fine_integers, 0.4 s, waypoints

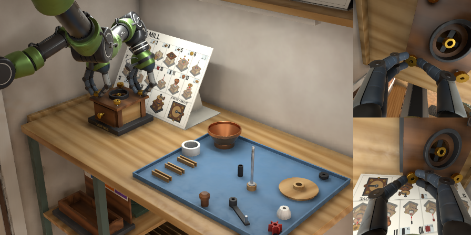R 608 65 125, -3 15 -99, -19 97 15, 14, tips 0 -17 144, 12 14 145, -12 14 145. L 497 174 124, -3 15 -99, 19 -97 -15, 15, tips 0 17 144, 12 -15 146, -12 -15 146. Base. Camera -571 -1283 880, 64 63 -44, 70 -72 -3
60792,6509,12450,2997,-31042,-2370,1444,0,-1715,14431,1151,1435,14549,-1152,1443,14539,49717,17407,12396,-29736,-2885,213,1464,0,1708,14430,1151,-1471,14555,-1152,-1461,14567,0,0,0

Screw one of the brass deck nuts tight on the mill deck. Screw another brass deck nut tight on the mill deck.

60775,6413,12468,4792,-30720,-2058,2121,0,-2115,14450,1152,1805,14550,-1152,1905,14547,49717,17407,12396,-29661,-4505,418,2120,0,2125,14464,1152,-1824,14557,-1151,-1833,14582,-7,0,3
